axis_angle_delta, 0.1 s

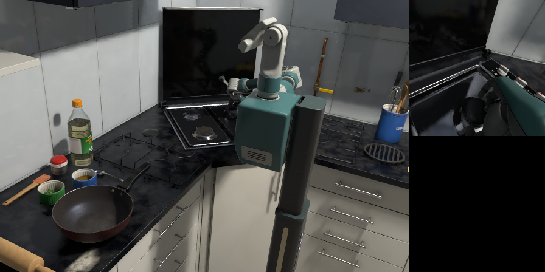R 423 -718 927, 35 -12 -93, -31 -95 0, 39, tips 15 10 115, 15 84 117, 6 44 68, -10 41 58, -22 40 53. Base. Camera -250 1185 1751, 36 -82 -45, -90 -42 6

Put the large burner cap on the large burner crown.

position: 0.0 0.0 0.0; gripper: 4.0; thumb: 0.0 0.0 0.1; index: 0.0 0.0 0.1; middle: 0.0 0.0 0.5; ring: 0.0 0.0 0.4; little: 0.1 -0.1 0.4
base: 0.0 0.0 0.0
